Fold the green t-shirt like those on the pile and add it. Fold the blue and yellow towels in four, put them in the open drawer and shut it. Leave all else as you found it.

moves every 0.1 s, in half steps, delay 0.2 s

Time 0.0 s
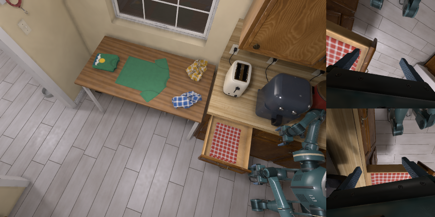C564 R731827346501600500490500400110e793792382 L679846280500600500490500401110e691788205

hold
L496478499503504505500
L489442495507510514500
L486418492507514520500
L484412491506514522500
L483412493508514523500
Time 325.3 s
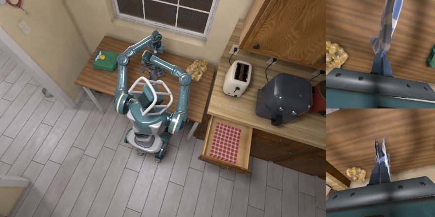C564 R482784471508597525406500534003e543749425 L494786503498600496406500533004e432755470

hold
hold
hold
hold
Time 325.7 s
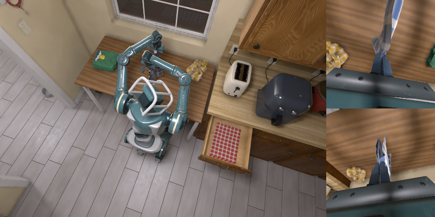C564 R482784471508597525406499534003e543749425 L494786503498600496406500533004e432755470

hold
hold
hold
hold
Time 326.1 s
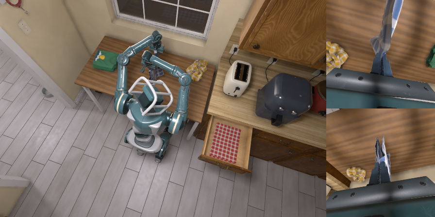C564 R482784471508597524406499534003e543749425 L494786503498600496406500533004e432755470

hold
hold
hold
hold
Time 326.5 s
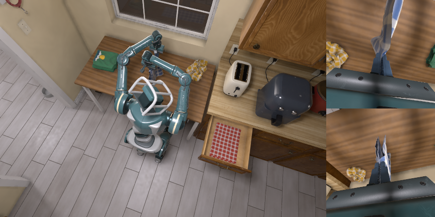C564 R482784471508597524406499534003e543749425 L494786503498600496406500533004e432755470

hold
hold
hold
hold
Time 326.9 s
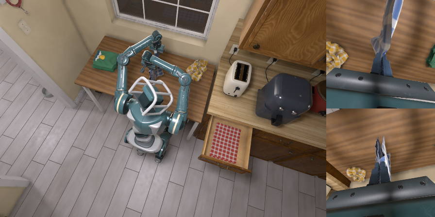C564 R482784471508597524406500534003e543749425 L494786503498600496406500533004e432755470

hold
hold
hold
hold
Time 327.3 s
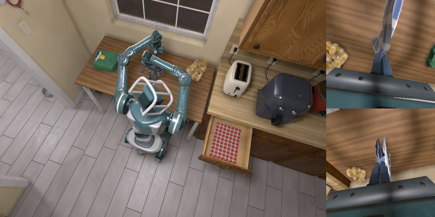C564 R482784471508597524406499534003e543749425 L494786503498600496406500533004e432755470

hold
hold
hold
hold
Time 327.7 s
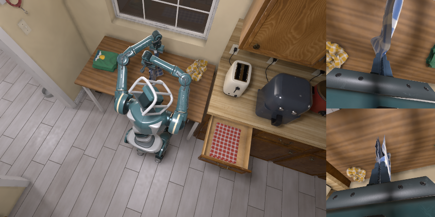C564 R482784471508597524406499534003e543749425 L494786503498600496406500533004e432755470

hold
B495498500
B486496501
R499498496 B476493501
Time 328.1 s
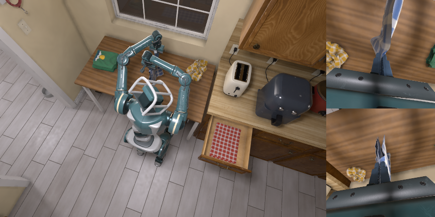C564 R482784471508597524406500534003e543749424 L494786503498600495406500533004e432755469

L499496496 B466490502
B457487502
B450485503
B444483503
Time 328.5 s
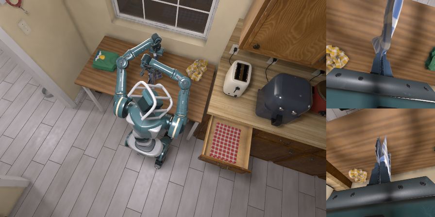C564 R480784456508597524406500533003e541749410 L492786489498600495405500532004e431755455

B440482504
B436481504
B435481503
B435480503
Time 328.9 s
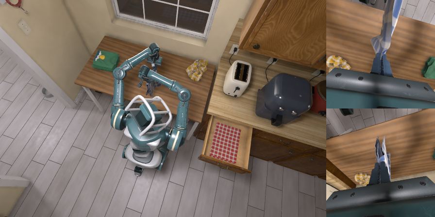C564 R478784429508597525405500532003e539749384 L489786462498600495405500531004e428755427

B437481504
B440482504
B445483503
B450485502
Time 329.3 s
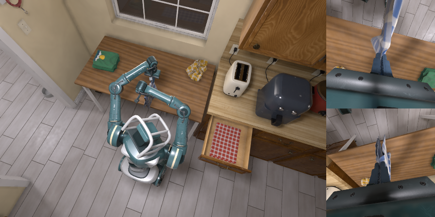C564 R475784404508597525405499531003e537749356 L486786436498600496405500530004e425755398

B457487502
B466490502
B475493502
B485496501
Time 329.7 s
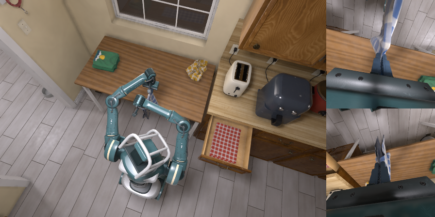C564 R474784382507597525405499531003e536749337 L484786415498600496405500530004e424755378

hold
B500498500
B501496500
B500494500
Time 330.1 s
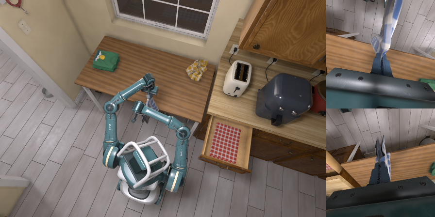C564 R473784377507597525405500530003e536749333 L484786409498600496404500530004e423755374

B500492500
B500489500
B500487500
B500485500
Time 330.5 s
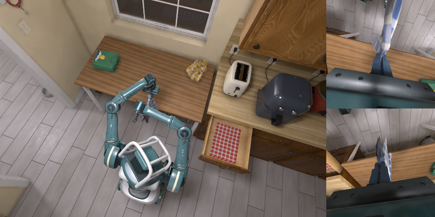C564 R476784376507597525405500530003e539749332 L486786409498600495404500530004e427755373

B500482500
B501480500
B501478500
B501477500
